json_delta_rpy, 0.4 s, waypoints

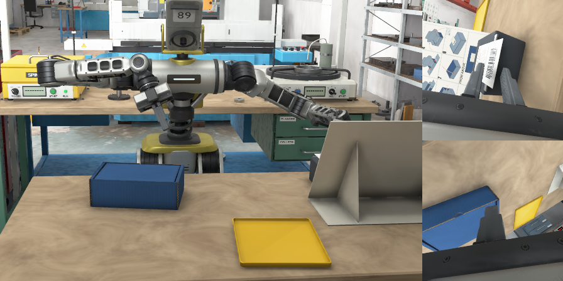R 421 -84 1023, 45 34 -83, 2 92 39, 0. L 415 447 928, 84 -45 -31, -34 1 -94, 28. Base. Camera 2107 -176 1433, -96 13 -26, 13 99 2

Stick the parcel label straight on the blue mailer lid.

{"right": {"position": {"x": 0.0, "y": 0.1, "z": 0.1}}, "left": {"position": {"x": 3.1, "y": -1.3, "z": 4.6}, "rotation": {"roll": 0.5, "pitch": 0.5, "yaw": 0.2}, "grip": 0.00}, "base": {"forward": 0.2, "left": 0.0, "turn_left": 0.0}}
